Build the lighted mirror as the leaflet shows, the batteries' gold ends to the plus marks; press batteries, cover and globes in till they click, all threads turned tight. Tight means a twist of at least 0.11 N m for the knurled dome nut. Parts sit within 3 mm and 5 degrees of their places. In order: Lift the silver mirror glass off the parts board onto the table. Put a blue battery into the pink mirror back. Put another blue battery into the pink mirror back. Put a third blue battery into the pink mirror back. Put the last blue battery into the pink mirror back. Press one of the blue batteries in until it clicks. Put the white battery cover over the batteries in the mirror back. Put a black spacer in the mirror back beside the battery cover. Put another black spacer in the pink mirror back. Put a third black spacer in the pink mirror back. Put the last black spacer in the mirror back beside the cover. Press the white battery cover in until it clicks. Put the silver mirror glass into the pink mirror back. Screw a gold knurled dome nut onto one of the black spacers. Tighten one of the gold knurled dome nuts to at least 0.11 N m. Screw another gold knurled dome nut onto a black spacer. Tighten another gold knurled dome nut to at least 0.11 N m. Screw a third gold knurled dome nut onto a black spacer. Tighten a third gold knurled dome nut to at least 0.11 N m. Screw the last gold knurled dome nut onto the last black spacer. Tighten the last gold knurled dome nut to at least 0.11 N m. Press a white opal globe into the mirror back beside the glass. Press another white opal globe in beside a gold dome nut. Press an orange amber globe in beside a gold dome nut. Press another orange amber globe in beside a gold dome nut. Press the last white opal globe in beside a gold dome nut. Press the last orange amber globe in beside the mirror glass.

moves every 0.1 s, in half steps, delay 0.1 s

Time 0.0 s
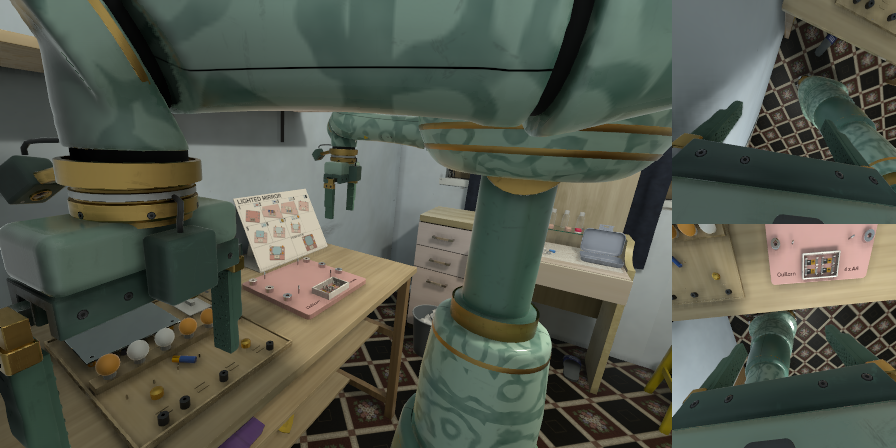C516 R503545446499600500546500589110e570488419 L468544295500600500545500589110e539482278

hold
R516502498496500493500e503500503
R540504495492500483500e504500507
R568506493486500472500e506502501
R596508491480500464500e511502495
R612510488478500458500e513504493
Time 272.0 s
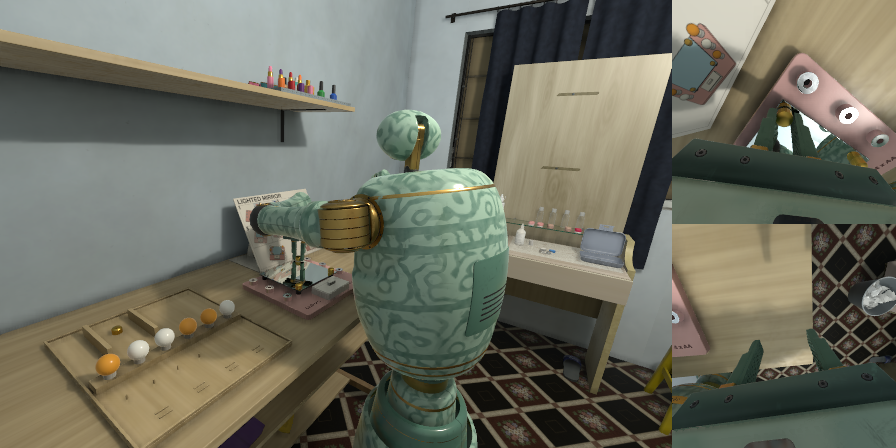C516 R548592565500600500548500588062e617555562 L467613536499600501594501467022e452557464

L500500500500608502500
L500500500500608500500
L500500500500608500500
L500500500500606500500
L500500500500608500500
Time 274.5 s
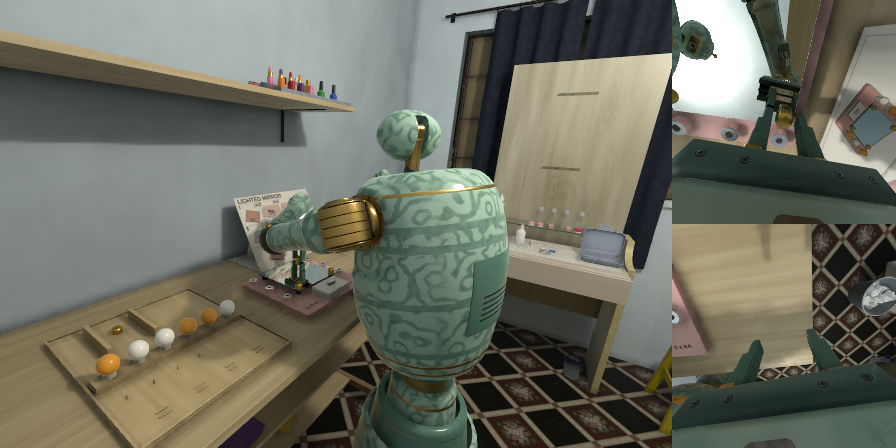C516 R548592565500600500548500588062e617555562 L467613536499600500421499561030e458570465

L500498500500390500500
L500498500500388500500
L500498500500388500500
L502498500500388500500
L502498498500386500500
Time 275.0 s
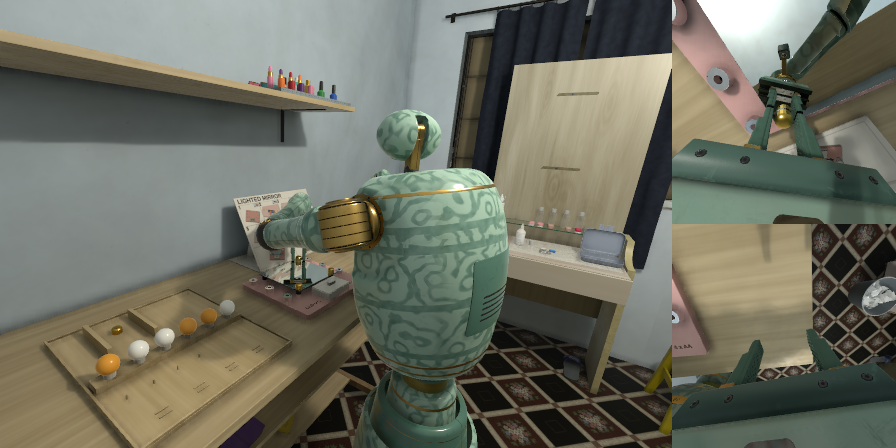C516 R548591565500600500548500588062e617555562 L467613536499600500405500468030e456567465

L502500498500388500500
L500498500500386500500
L500498500500386500500
L500498500500388500500
L500498498500388500500
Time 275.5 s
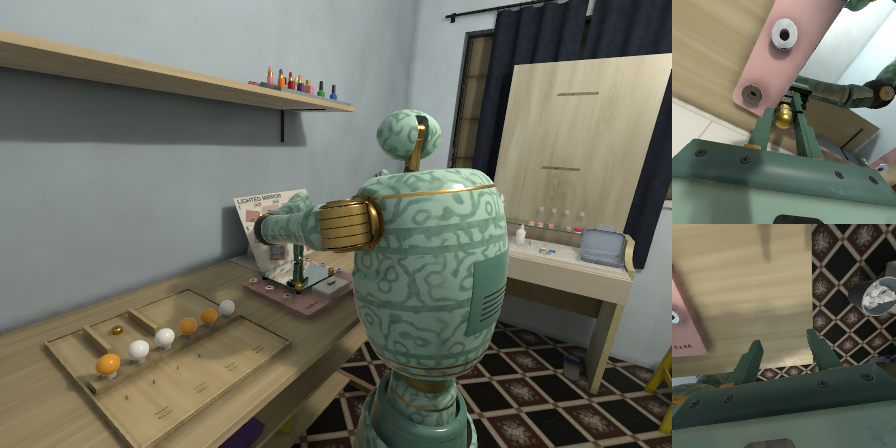C516 R548591565500600500548500588062e617555562 L468613536499600501471500404030e454563464

L500500498500386500500
L502498500500386500500
L502498500500386500500
L500498498500386500500
L500500498500386498500
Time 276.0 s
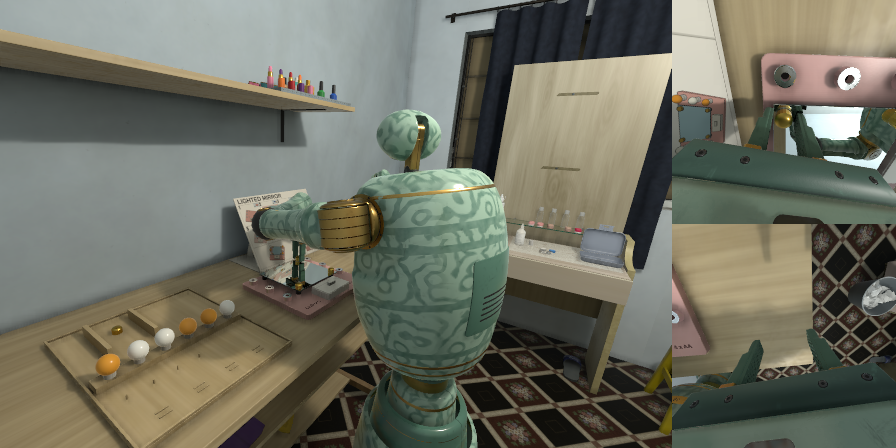C516 R548591565500600500548500588062e617555562 L468613536499600501574501433030e453559465

L500500500500388498500e496476501
L500498500500388500500
L502498498500386500500
L502498498500388500500
L500498500500386500500
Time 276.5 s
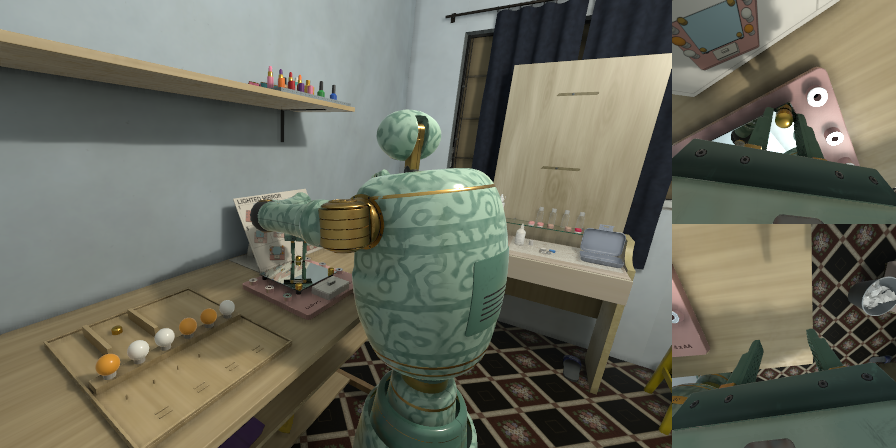C516 R548591565500600500548500588062e617555562 L467613536499600500598501520030e452553465

L500498500500388500500
L502498500500386500500
L502498498502386500500
L500498498502390500493
L500500498500410498500
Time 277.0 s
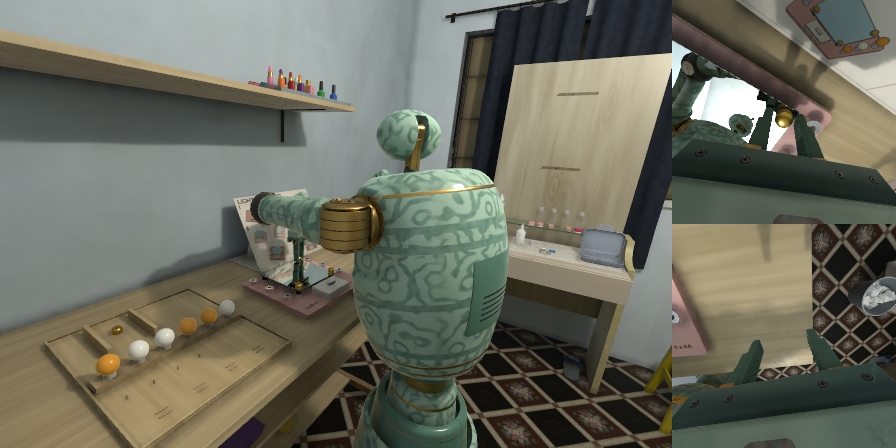C516 R548591565500600500548500588062e617555562 L468613536499600500531500595030e452548466

L502498500500440498493
L500498500500488500500
L502498498500536500500
L500498498500576500500
L500498498500600500493
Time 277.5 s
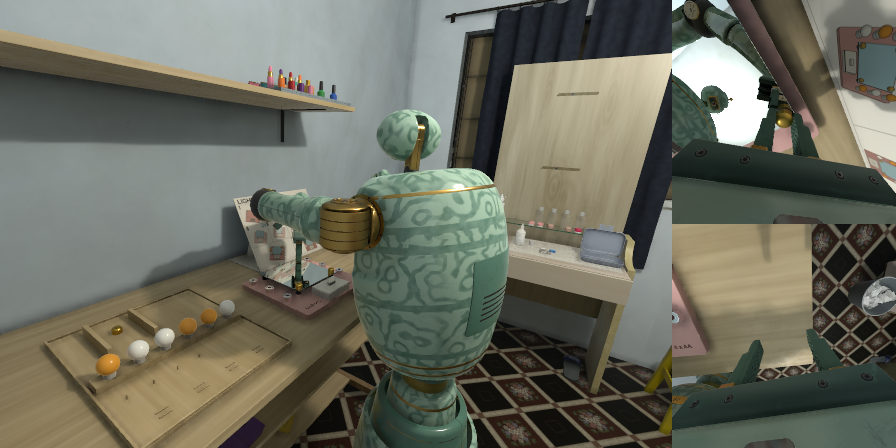C516 R548592565500600500548500588062e617555562 L467613536500600501488499599022e452546466

L500498498500612502500
L500498500500614502500
L500498500500614500500
L500498500500614500500
L500498500500614500500e502514498
